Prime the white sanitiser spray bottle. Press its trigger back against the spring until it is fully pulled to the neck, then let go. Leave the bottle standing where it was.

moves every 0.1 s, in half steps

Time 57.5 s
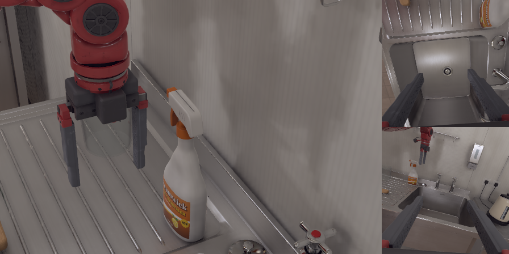C535 R366626289585507552552485416080e280611294 L476638415499600500589500546080e430575404

R498498504 L498498502
L502498504504498498500
L508498508510492494500
L516500512520486490500
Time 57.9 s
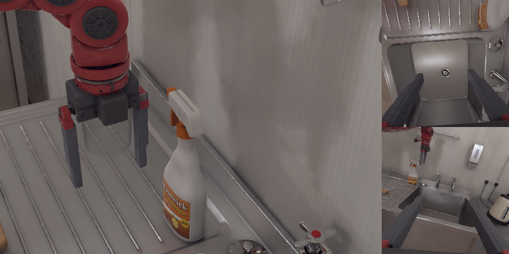C535 R366626289585507552552485416080e280611294 L477638415502600504587497548080e429576403

L522502516526482486500
L526504518532480482500
R496496502 L526502518532478482500
R496496502 L524502518534478480500
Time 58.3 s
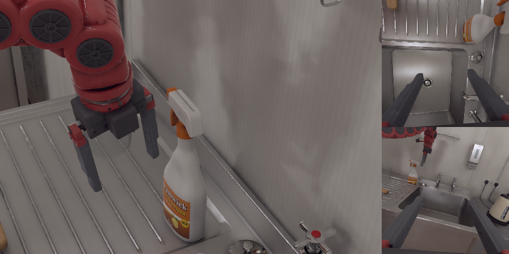C535 R366626289585507552552485416080e280611294 L483639418510596525579477557080e429583396

L524500520532478478500
Re506502498 L524500520532480478500e487526454
L522500520532482476500
L522500518532484476500e487530456
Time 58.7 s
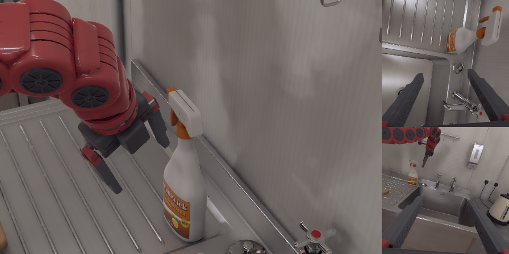C535 R366626289585507552552485416080e280611294 L487639422519587546566454559080e427589389

L522500520532484472500e484542462
L524496518530484472500e490540466
L522496520530484470500
L520496522528486468500
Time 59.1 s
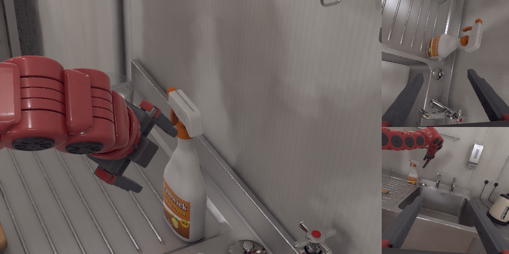C535 R366626289585507552552485416080e280611294 L492639425527571564550432554080e425598383

L518496522526486466500
L516496522522488464500e498586504
L514496522520488464500e498584510
L508500522518488462500
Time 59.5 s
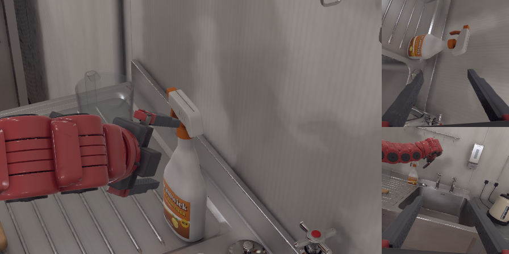C535 R366626289585507552552485416080e280611294 L495638429536554576528416546080e424614384

L504500524514488460500
L498500524507490458500
L490502526501490458500
L482504528494490460500
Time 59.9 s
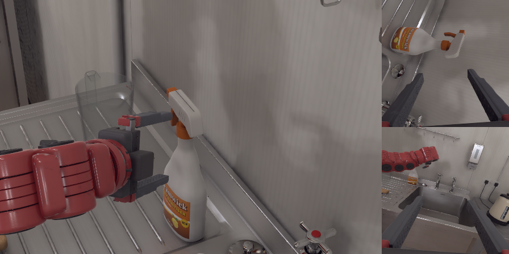C535 R366626289585507552552485416080e280611294 L495639433543540581501410544080e422628390

L476506526488490460500
L476504524482492464500
L474506522478494468500
Re506502498 L476506520476496472500e490538530
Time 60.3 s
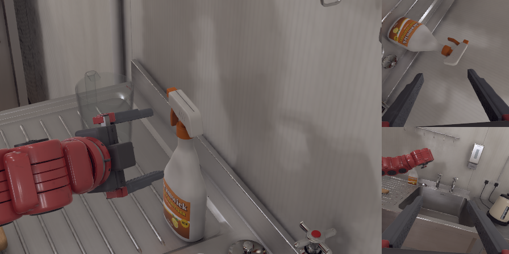C535 R366626289585507552552485416080e280611294 L490641437549539578479418554080e419637402

L474506522472494474500e488540512
L470506528468494474500e484538504
L470504532466494474500e478528506
L472504534466496474500e474524506
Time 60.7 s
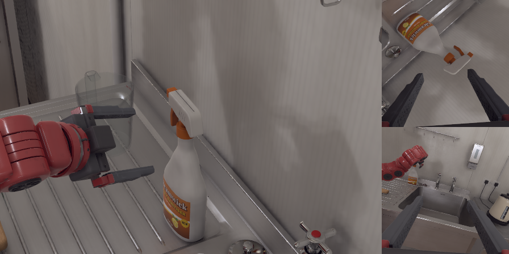C535 R366626288585507552552485416080e280611294 L485643441554545571464436568080e415644405

L476504534464498474500e472518502
L480508534464500474500e468516498
L484510534466500474500e464514494
L488508534468500472500e458510487
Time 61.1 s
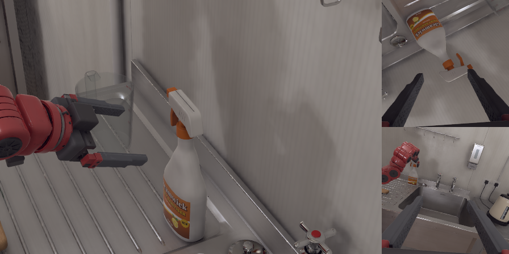C535 R366626289585507552552485416080e280612294 L481645447562551560456460580080e409648406

L490510534468502470500e456508489
L494510536470502470500
L498510538472502468500
L502504534474502466500
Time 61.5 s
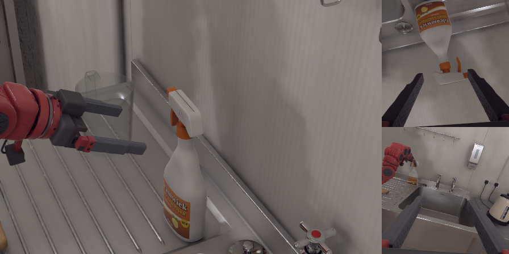C535 R366626289585507552552485416080e280612294 L481647453573548549451486586080e402650406

L502506528480502472500
L502502520486500478500
L502498512492500488500
hold
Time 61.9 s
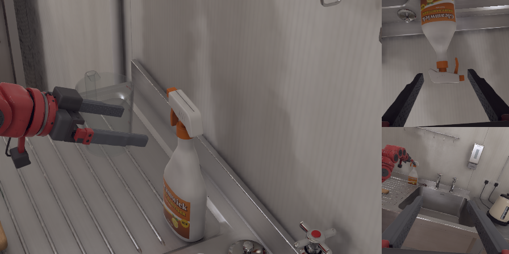C535 R366626289585507552552485416080e280612294 L481647457579542544451500587080e397652408

hold
L500500500
hold
L506504506
L528526522
